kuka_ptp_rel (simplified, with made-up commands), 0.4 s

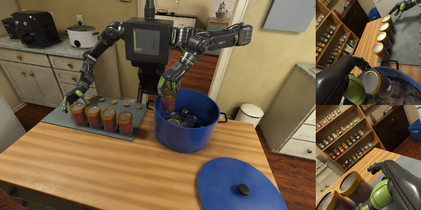R joints -11 48 -14 117 -17 -27 141, 495 -271 81, 69 65 -31, 68 -73 -1, 92, tips 15 -7 124, 24 100 125, 6 100 125, -10 41 66, -22 39 59. L joints 118 62 -112 113 105 -51 -3, 456 197 232, -1 1 -100, -64 77 1, 63, tips 15 -8 124, 25 -86 125, 7 -87 125, -10 -43 56, -22 -42 51. Torso joints 466. Base. Camera 1049 237 596, -79 -12 -60, -19 98 5

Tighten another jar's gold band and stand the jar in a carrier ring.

R: PTP_REL {A1 8.38, A2 -3.86, A3 -6.54, A4 -3.62, A5 0.14, A6 -2.90, A7 -2.37}
R: GRIP(92.1)
L: PTP_REL {A1 -4.67, A2 -1.38, A3 -8.07, A4 8.24, A5 -33.05, A6 4.61, A7 42.34}
L: GRIP(48.2)
